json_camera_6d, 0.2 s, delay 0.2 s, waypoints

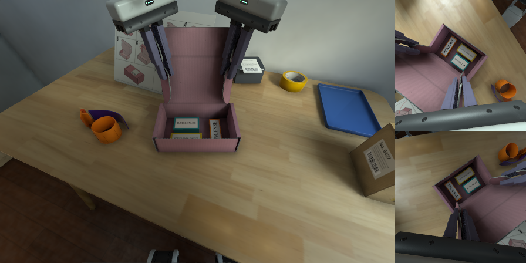R 83 -160 430, -14 63 76, -72 -59 36, 13. L -84 -158 429, 14 63 76, -71 60 -37, 13. Base. Head 0 50. Camera 423, 0 -64 -77
{"right": {"position": [0.083, -0.160, 0.430], "rotation": [-0.679, 0.502, -0.536, -0.721, -0.593, 0.358], "gripper": 0.013}, "left": {"position": [-0.084, -0.158, 0.429], "rotation": [0.691, 0.487, -0.534, -0.708, 0.603, -0.366], "gripper": 0.013}, "base": [0.000, 0.000, 0.000], "head": [0.001, 0.872]}

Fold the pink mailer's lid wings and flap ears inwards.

{"right": {"position": [0.093, -0.160, 0.430], "rotation": [-0.495, 0.610, -0.619, -0.852, -0.482, 0.206], "gripper": 0.022}, "left": {"position": [-0.094, -0.158, 0.429], "rotation": [0.511, 0.597, -0.618, -0.842, 0.494, -0.218], "gripper": 0.024}, "base": [0.000, 0.000, 0.000], "head": [0.002, 0.872]}
